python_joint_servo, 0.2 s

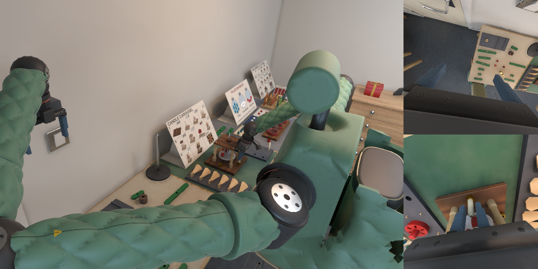R joints 38 95 -76 120 -114 47 35, 479 -609 78, 17 0 -98, -1 100 0, 22. L joints 110 58 -92 102 104 -103 45, 741 363 575, 0 0 -100, 0 -100 0, 110. Torso joints 771. Base. Camera -8 764 1051, 42 -75 -50, -85 -52 6
right.servo_j([0.668, 1.664, -1.328, 2.096, -1.995, 0.818, 0.608])
right.gripper.move(0.022)
left.servo_j([1.924, 1.020, -1.600, 1.788, 1.809, -1.792, 0.791])
left.gripper.move(0.110)
torso.move(0.771)
base.move(0.000, 0.000, 0.000)

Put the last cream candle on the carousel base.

right.servo_j([0.671, 1.670, -1.324, 2.100, -1.987, 0.823, 0.604])
